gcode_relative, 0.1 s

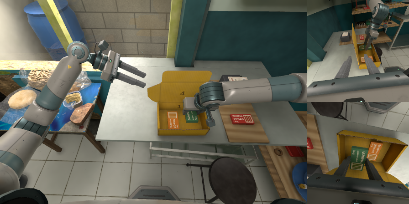R 522 -172 101, 34 2 -94, -4 100 0, 57. L 581 65 259, 4 -85 -53, -100 -4 0, 50. Base. Head 2 53. Camera 130 3 703, 60 2 -80, 3 -100 0

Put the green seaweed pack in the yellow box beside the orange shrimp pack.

T1 G91 G1 X-0.5 Y0.1 Z-15.2 A0.0 B0.0 C0.0 S54.5
